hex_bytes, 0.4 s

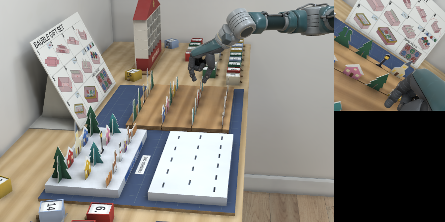R 91 538 1526, -11 99 4, -94 -11 32, 7, tips 15 31 124, 15 63 125, 6 43 74, -10 40 66, -21 39 60. Base. Camera 654, -1 39 92, 100 2 0

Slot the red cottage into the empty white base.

7FC7FF96381B811802FFF80184D7F88037AC7FF800800800800800800800800800800800800
